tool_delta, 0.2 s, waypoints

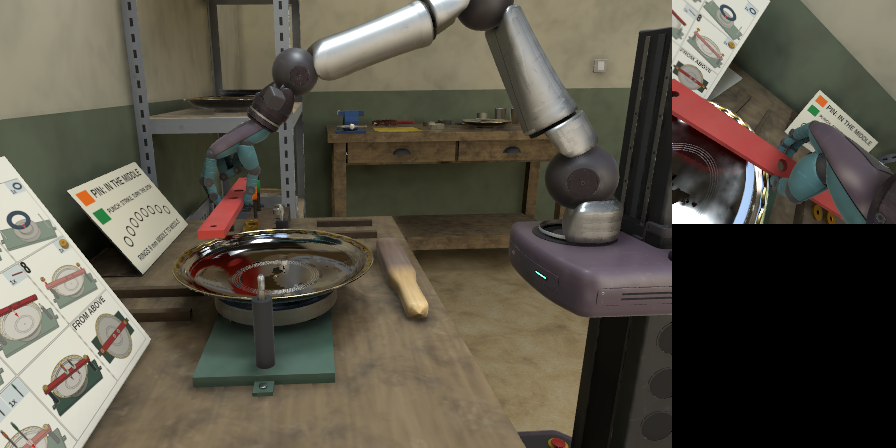R -180 188 817, 0 100 0, -100 0 -4, 30, tips 15 25 124, 24 69 126, 7 70 125, -10 42 56, -22 42 51. Base. Camera 1147, 0 28 96, 100 1 0

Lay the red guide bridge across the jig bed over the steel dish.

R569470500500500500485t503532488i498483495m499485494r500500500l500500500 B500500500
